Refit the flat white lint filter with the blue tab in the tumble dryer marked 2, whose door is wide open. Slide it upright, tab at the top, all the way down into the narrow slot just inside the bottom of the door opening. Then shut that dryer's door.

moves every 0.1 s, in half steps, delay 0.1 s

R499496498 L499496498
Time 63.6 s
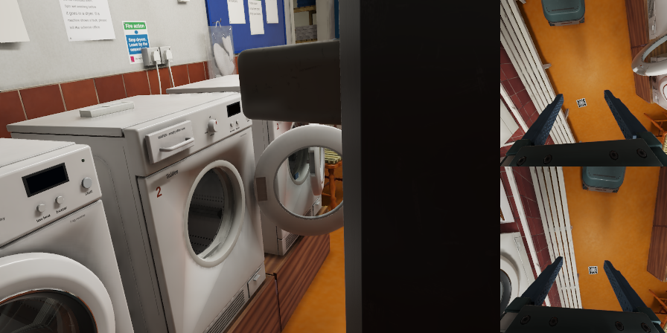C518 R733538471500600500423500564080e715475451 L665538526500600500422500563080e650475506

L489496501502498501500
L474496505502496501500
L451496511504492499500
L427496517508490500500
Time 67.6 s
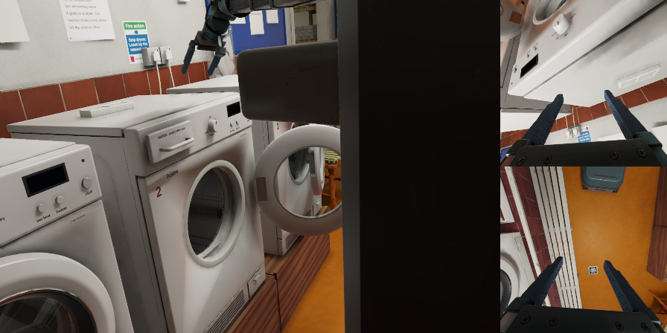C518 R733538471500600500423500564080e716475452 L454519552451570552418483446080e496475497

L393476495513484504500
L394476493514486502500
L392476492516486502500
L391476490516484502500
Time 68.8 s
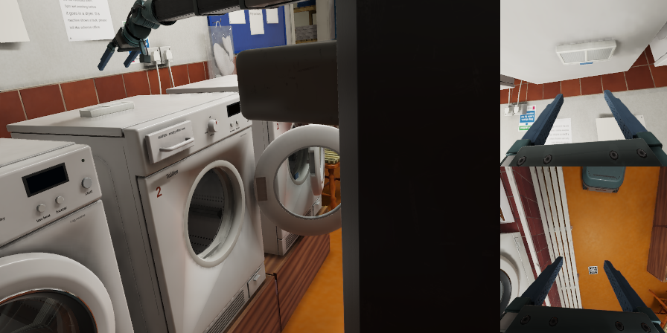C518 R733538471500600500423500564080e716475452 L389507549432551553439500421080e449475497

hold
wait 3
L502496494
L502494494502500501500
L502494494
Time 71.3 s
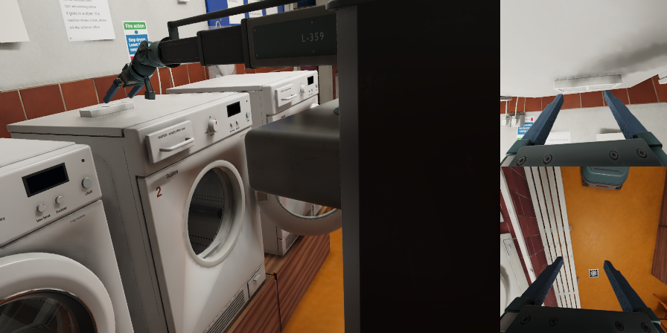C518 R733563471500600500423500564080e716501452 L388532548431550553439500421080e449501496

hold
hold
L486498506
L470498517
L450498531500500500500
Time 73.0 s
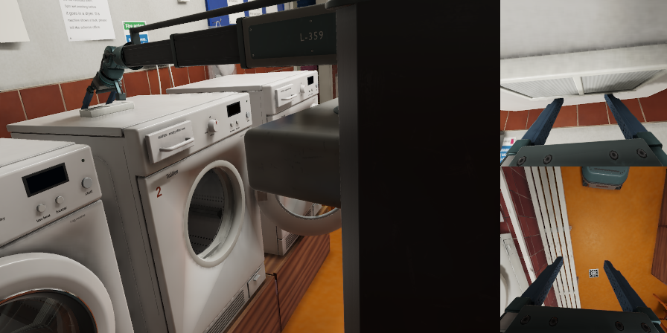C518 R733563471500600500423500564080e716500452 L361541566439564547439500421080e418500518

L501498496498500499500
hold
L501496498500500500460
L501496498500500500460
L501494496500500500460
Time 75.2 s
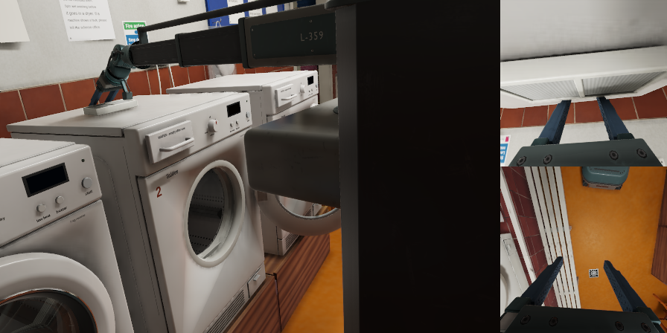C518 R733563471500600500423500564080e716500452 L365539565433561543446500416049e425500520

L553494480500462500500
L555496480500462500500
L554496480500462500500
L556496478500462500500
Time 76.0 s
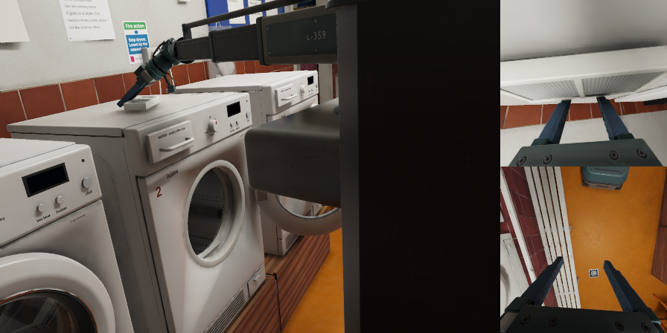C518 R733563471500600500423500564080e716500452 L389538557420560500500500400049e454500536

L562496480500464500500
L564498479500464500500
L566498479500462500500
L566498479500462500500
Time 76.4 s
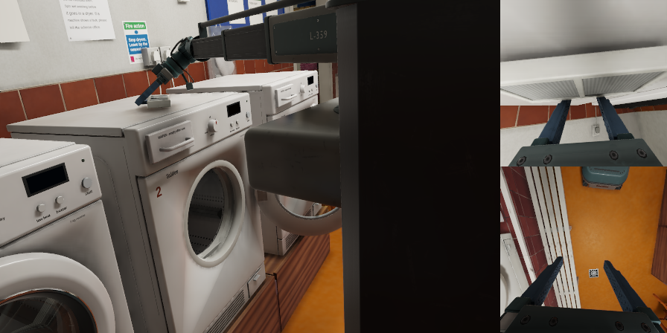C518 R733563471500600500423500564080e716500452 L403538553423560478527500404049e464500545

L566498481500464500500
L563498482501466498500
L550502485503472497500
L534508489504480495500
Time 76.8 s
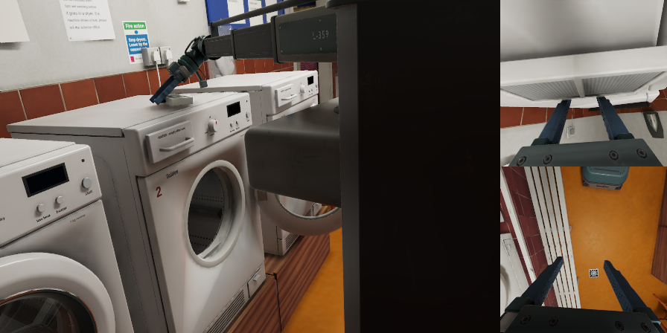C518 R733563471500600500423500564080e716500452 L417538550432560458553500415049e472500553

L521510491504490493500
L510510494504496493500
L503506497504498495500
hold
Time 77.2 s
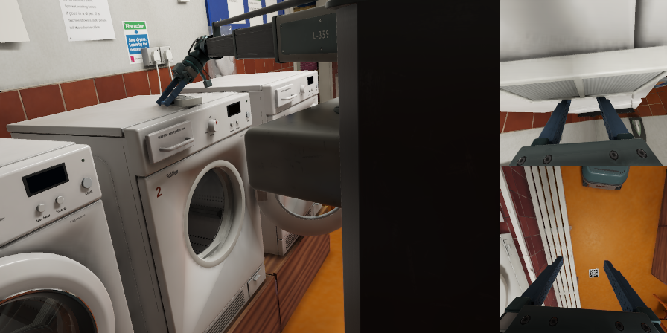C518 R733563471500600500423500564080e716500452 L423541549439564454561500420049e472500555

hold
hold
L499496496502500501500
L499496496502500501531
hold
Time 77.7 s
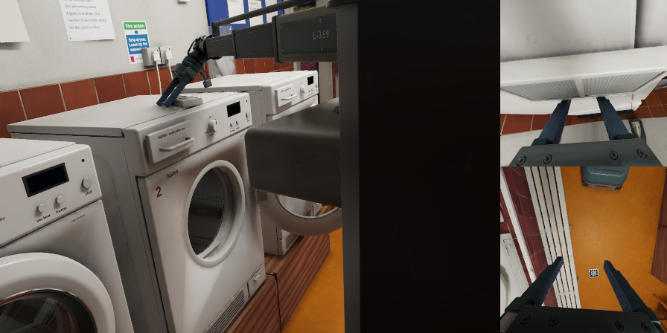C518 R733563471500600500423500564080e716500452 L423541549440565454561500421049e472500555

hold
hold
hold
hold
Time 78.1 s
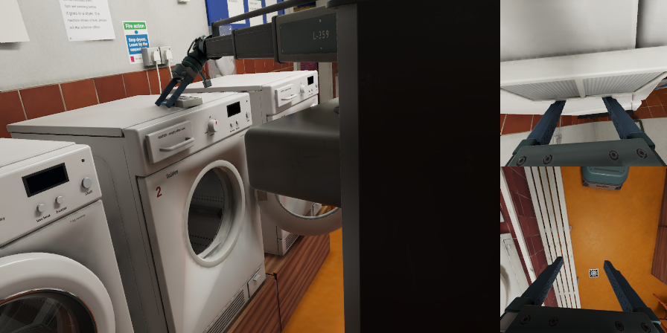C518 R733563471500600500423500564080e716500452 L423542549440565454561500421071e472500555

L501494496499500502500
L501488498496500505500
L501478498493500509500
L501466498490500514500
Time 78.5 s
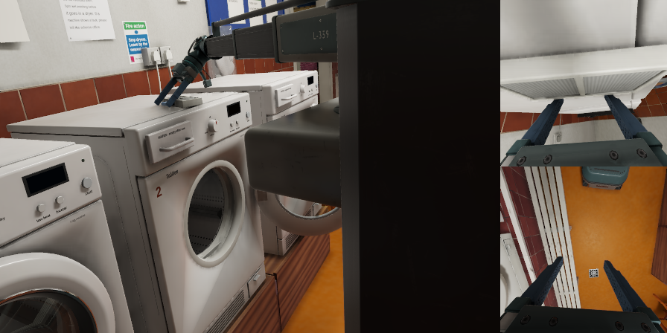C518 R733563471500600500423500564080e716500452 L423540549438563453561500421080e472500555

L499458498488502520500
L489460501494502521500
L481466503502504521500
L468474510512508522500
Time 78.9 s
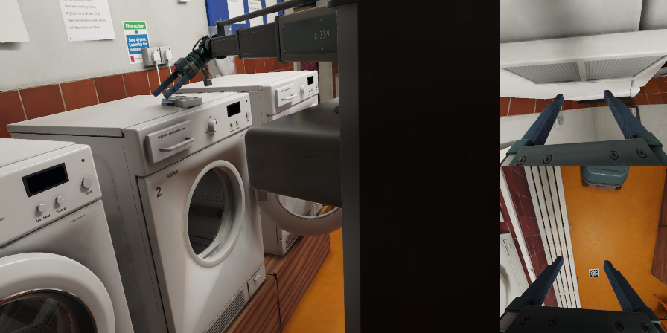C518 R733563471500600500423500564080e716500452 L421533549430552451560504420080e476500557

L461480514519512522500
L456482517525514522500
L457484519528516520500
L459486522529516516500
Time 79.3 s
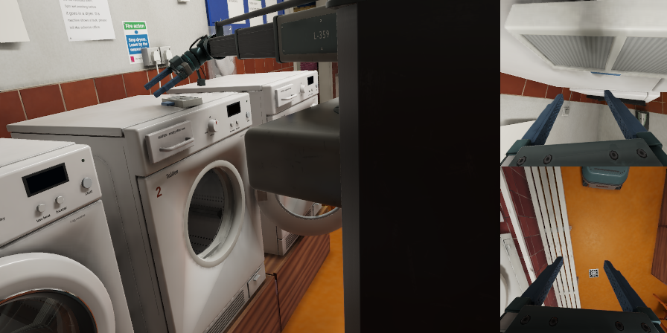C518 R733563471500600500423500564080e716500452 L412530553419546465550526417080e475500553

L462488525529518514500
L466488526530520511500
L470488527531520509500
L473490528529520506500
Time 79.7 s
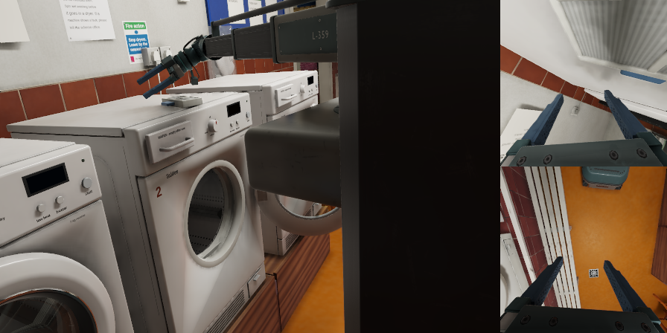C518 R733563471500600500423500564080e716500452 L404528559411543486536548420080e472500546

L477492531530522504500
L483494532529524500500
L487494532527524499500
L489494532528524497500
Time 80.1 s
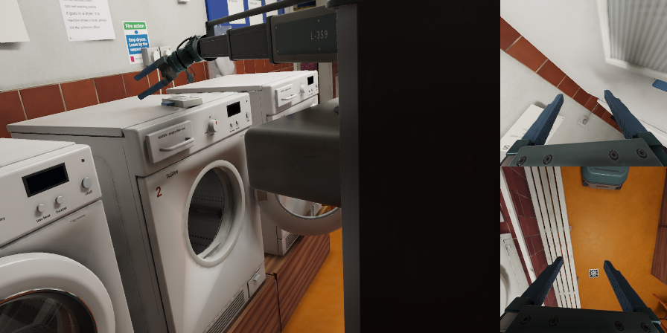C518 R733563471500600500423500564080e716500452 L399527567410542511522566428080e469500539

L495494534526526495500
L499494533525526492500
L501492532525526492500
L504490530525526492500
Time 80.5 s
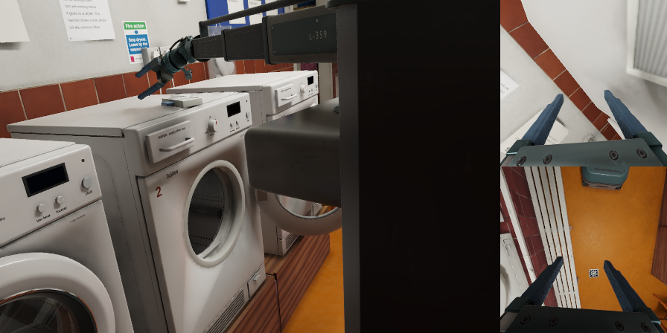C518 R733563471500600500423500564080e716500452 L398527575416542535513578439080e465500532

L504488528526526491500
L502488523526524489500
L503486519527522487500
L499486512527520485500
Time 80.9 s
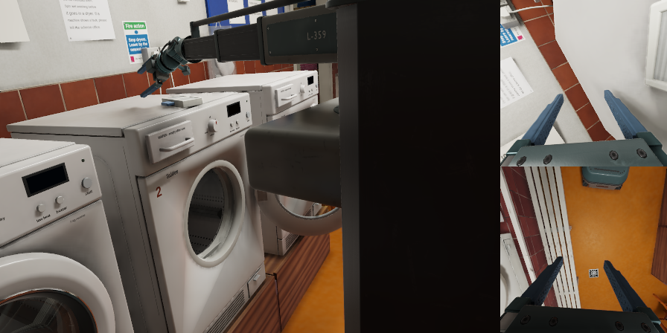C518 R733563471500600500423500564080e716500452 L399525582428539558510588453080e459500525

L495486505526516482500
L494490498525510478500
L493496496524508474500
L495502495521508471500
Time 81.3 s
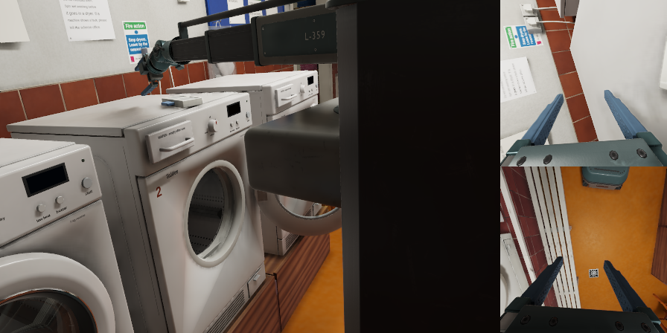C518 R733563471500600500423500564080e716500452 L398523583440536572519593469080e452500519

L500506494517508468500
L509506496516508467500
L513506497514510466500
L519504499513512468500
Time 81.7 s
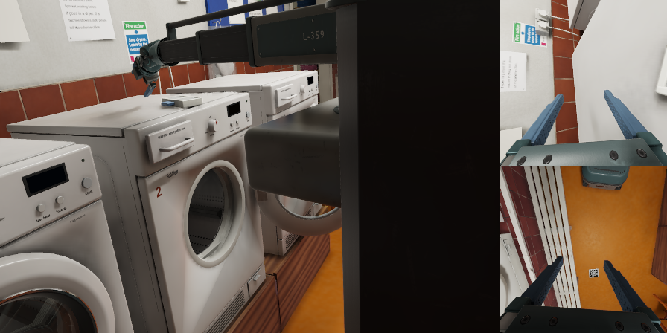C518 R733563471500600500423500564080e716500452 L398525583454539579540589479080e444500514

L523500500513514468500
L527496501513516468500
L529492502513518470500
L531488500512520472500
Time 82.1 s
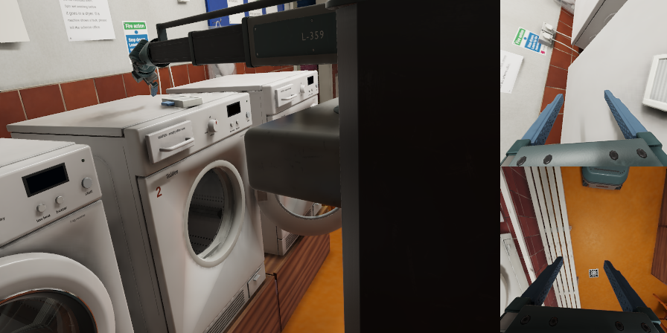C518 R733563471500600500423500564080e716500452 L403526584473541587558579481080e438500511

L532486499512522472500
L532484497510524472500
L533480493510524474500
L535480487509526476500
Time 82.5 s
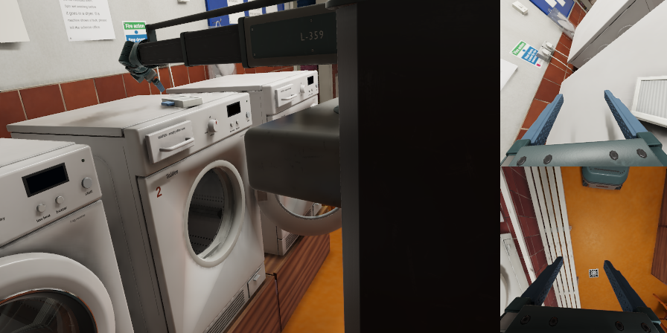C518 R733563471500600500423500564080e716500452 L410524584496537593570568476080e432500508

L536480483507528477500
L533484478503528476500
L531488471500528477500
L529494463496528478500
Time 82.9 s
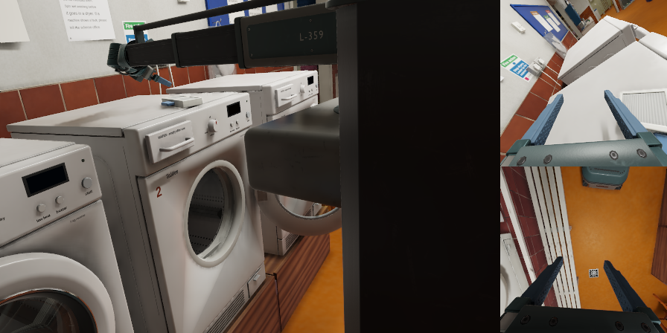C518 R733563471500600500423500564080e716500452 L417521581521532592575555463080e424500506

L527500458491530479500
L520510452486528482500
L515516446482526484500
L514520444477524485500
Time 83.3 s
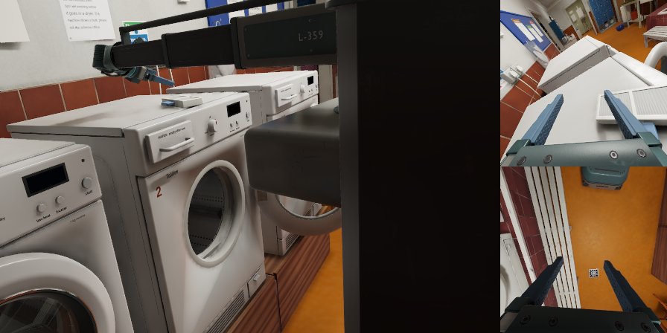C518 R733563471500600500423500564080e716500452 L423522571545535582572540444080e415500504

L508524442473522484500
L502528440470518487500
L500528440470516489500
L499524446472514490500
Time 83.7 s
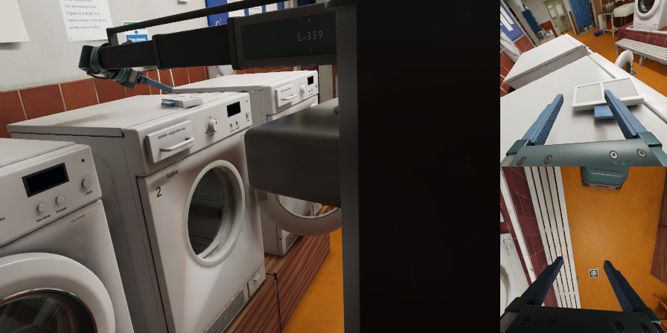C518 R733563471500600500423500564080e716500452 L424528561559543568567522429080e407500502

L495520451473510492500
L494516461479506494500
L497508472487504496500
L500504484492504498500
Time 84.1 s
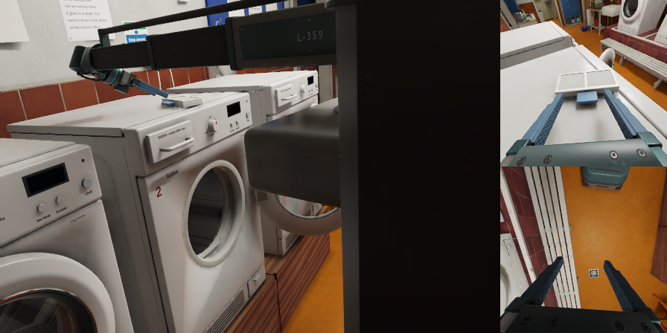C518 R733563471500600500423500564080e716500452 L423533550567552553562502421080e402500501

L500500492498502499500
hold
L501496498
L502498499500500500500
L507506504497500503500
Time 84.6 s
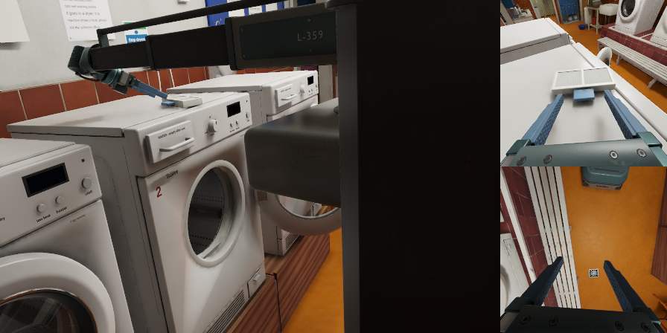C518 R733563471500600500423500564080e716500452 L423534549567553552561500420080e401500501

L514514508495498509500
L518520509493498510500
L517522507490500512500
L511518505493500510500
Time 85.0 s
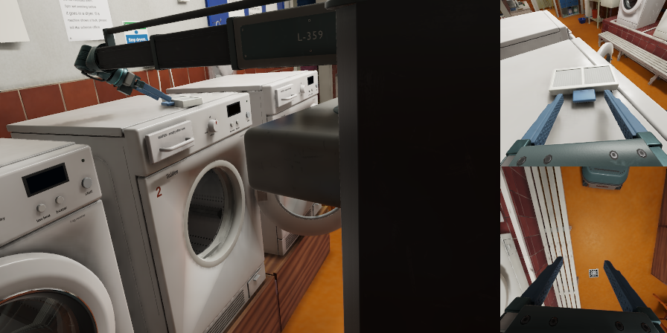C518 R733563471500600500423500564080e716500452 L426537551564558550561500421080e406500504

L507514504495500509500
L504512501494500507500
L502510499495500505500
L502504499
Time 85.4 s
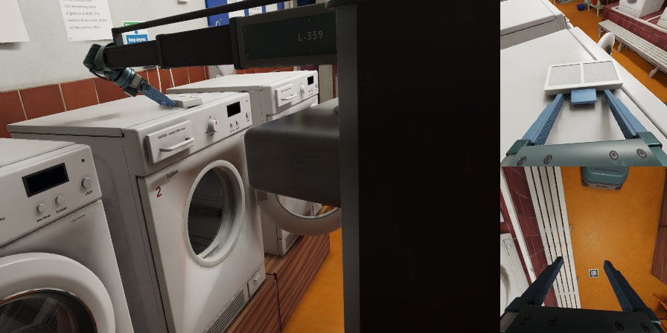C518 R733563471500600500423500564080e716500452 L427541552560565546561500421080e410500507

L501498496499500502500
L501498496499500502460
L501498496499500502460
L501498498499500502460
hold
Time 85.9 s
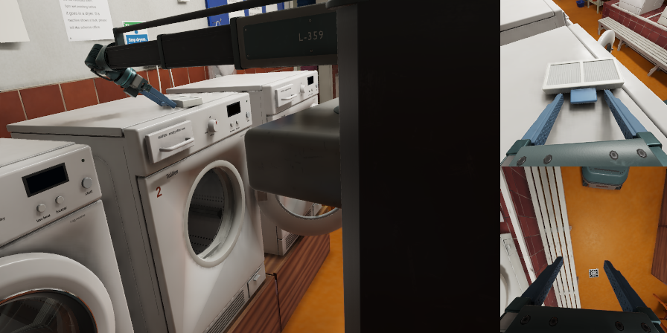C518 R733563471500600500423500564080e716500452 L427542552559566546561500421080e410500508

hold
L501498498502500501460
L500498500502500501460
L500498500500500500490
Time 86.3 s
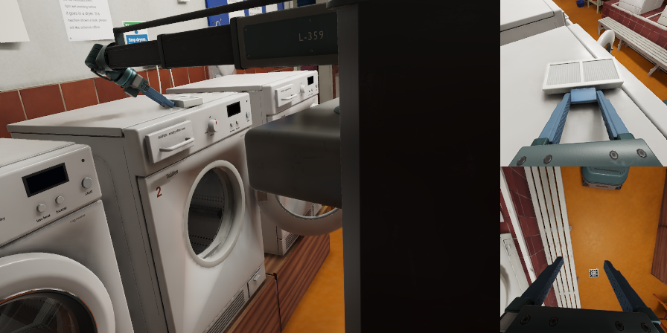C518 R733563471500600500423500564080e716500452 L428542552559566546561500421050e410500507

L500498500499498502490
R501498498 L500498500501498502490
hold
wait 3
L502490499505502497500
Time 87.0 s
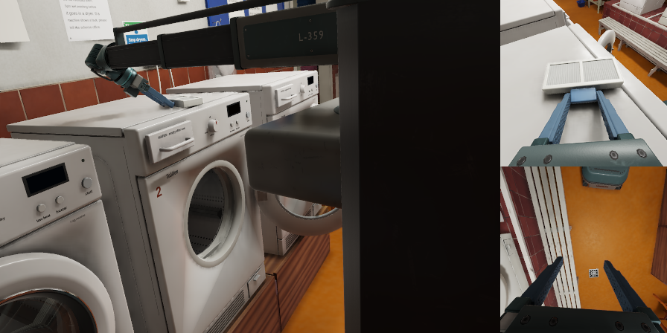C518 R733563471500600500423500564080e716500452 L428542552559566546562500421050e410500507

L509480498508502494500
L529474492511506491500
L554472484512510493500
L579474477516516496500
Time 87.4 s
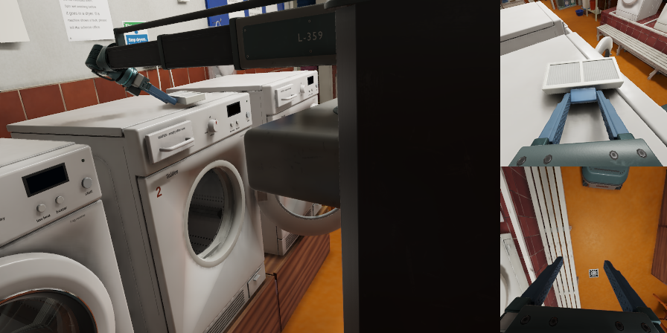C518 R733563471500600500423500564080e716500452 L430540552562562547560501420049e411500506

L595480471516520500500
L604488469515522504500
L605494467514522508500
L603502467513522512500
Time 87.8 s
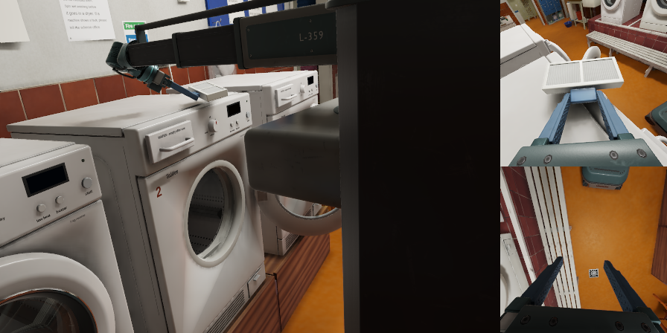C518 R733563471500600500423500564080e716500452 L453537546569557544546513412049e426500502

L604512469512522518500
L595524473508522523500
L586532474506520529500
L571538478505516533500
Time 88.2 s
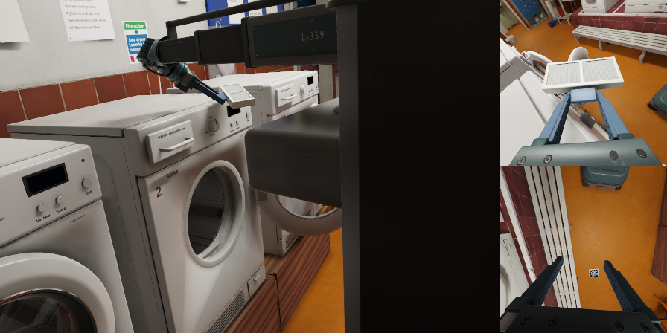C518 R733563471500600500423500564080e716500452 L475541540567564538528525407049e447500498

L553540482503514534500
L537538488501512534500
L526536491500512535500
L515534490500510535500
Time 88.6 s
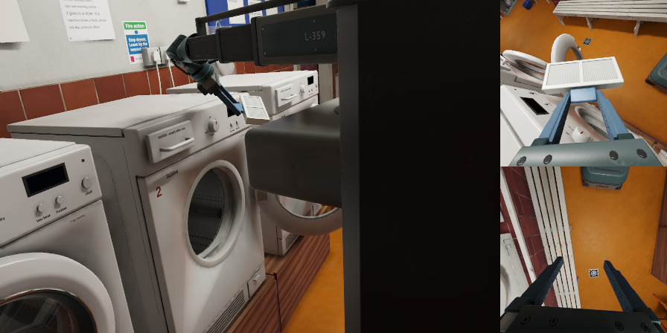C518 R733563471500600500423500564080e716500452 L485550538552579533511532406049e467500497

L509530490500510535500
L505526491500510535500
L501522490498508535500
L496518491498508537500
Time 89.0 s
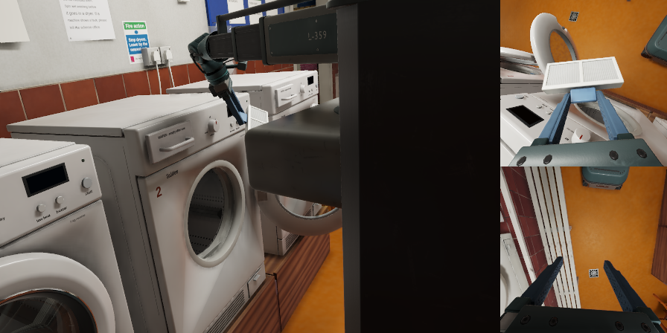C518 R733563471500600500423500564080e716500452 L487557536531591529494532406049e480500497

L493514490498510537500
L491508489500510535500
L490504491500508535500
L488498490498508535500
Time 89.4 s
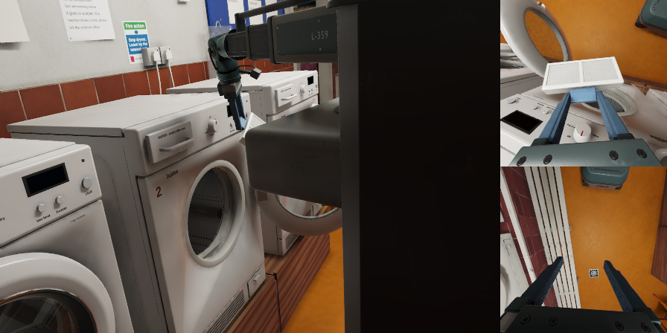C518 R733563471500600500423500564080e716500452 L486561535506596527479528406049e492500496

L488494490498510535500
L486490492500510535500
L486484492500508535500
L486480490500508537500
